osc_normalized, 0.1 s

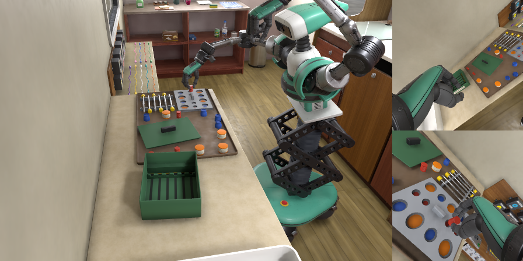R 610 -185 72, 0 0 -100, 94 34 0, 15, tips 16 31 124, 24 60 126, 6 62 125, -10 43 56, -22 41 51. L 399 350 482, 0 0 -100, -100 0 0, 5, tips 15 -32 124, 16 -60 125, 6 -44 75, -10 -40 66, -21 -39 60. Base. Camera 654 1378 779, -4 -84 -54, -100 5 0

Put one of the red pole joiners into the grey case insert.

[0.001, -0.004, -0.016, 0.000, 0.000, 0.000, 1.00, 0.000, 0.000, 0.000, 0.000, 0.000, 0.000, 0.000, 0.000, 0.000, 0.000, 0.000, 0.000, 0.000, 0.000, 0.000, 0.000, 0.000, 0.000, 0.000, 0.000, 0.000, 0.90, 0.000, 0.000, 0.000, 0.000, 0.000, 0.000, 0.000, 0.000, 0.000, 0.000, 0.000, 0.000, 0.000, 0.000, 0.000, 0.000, 0.000, 0.000]
